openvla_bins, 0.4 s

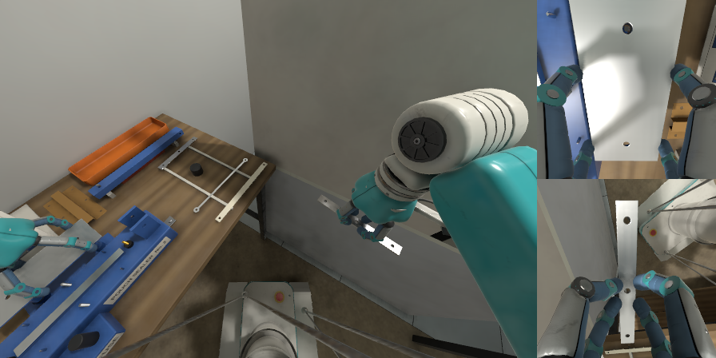R 173 78 344, 1 57 82, -100 7 -4, 20, tips 0 -14 122, 19 0 123, 0 19 123, -16 0 123. L -428 154 358, 0 57 82, -97 21 -15, 112, tips 0 63 124, 62 0 124, 0 -63 123, -62 0 123. Base. Head 0 55. Camera 453, 0 -57 -82

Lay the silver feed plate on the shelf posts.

128 128 128 128 128 128 9 128 128 128 128 128 128 128 128 128 128 128 128 129 132 133 128 128 128 197 128 128 128 128 128 128 127 128 128 128 128 128 128 128 128 128 128
